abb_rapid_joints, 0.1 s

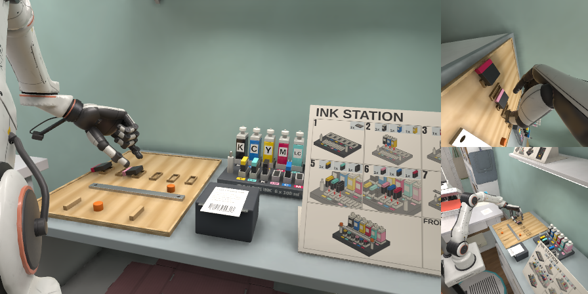R joints -38 36 89 -85 74 36, 669 210 63, 2 -71 -71, 100 4 -2, 36, tips 21 27 177, 21 107 178, 9 62 105, -14 57 93, -30 56 84. Torso joints 472. Base. Camera -72 -251 347, 93 23 -28, 24 -97 2
MoveAbsJ [-38.1,36.5,89.0,-85.4,74.1,35.5], vmax, fine, tool0;
g_MoveTo 36.1;
Set_thumb [21.0,26.8,176.6];
Set_index [21.2,106.6,177.9];
Set_middle [9.2,61.9,104.8];
Set_ring [-14.1,57.4,93.4];
Set_little [-30.2,55.8,84.4];
Set_torso [471.8];
Set_base [0.0,0.0,0.0];

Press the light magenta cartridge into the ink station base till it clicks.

MoveAbsJ [-38.5,37.5,88.4,-85.5,74.1,35.8], vmax, fine, tool0;
g_MoveTo 35.9;
Set_thumb [21.0,26.1,176.6];
Set_index [21.2,106.3,177.9];
Set_middle [9.2,61.9,104.5];
Set_ring [-14.2,57.5,93.0];
Set_little [-30.6,55.9,83.9];
Set_base [-0.1,0.0,0.0];
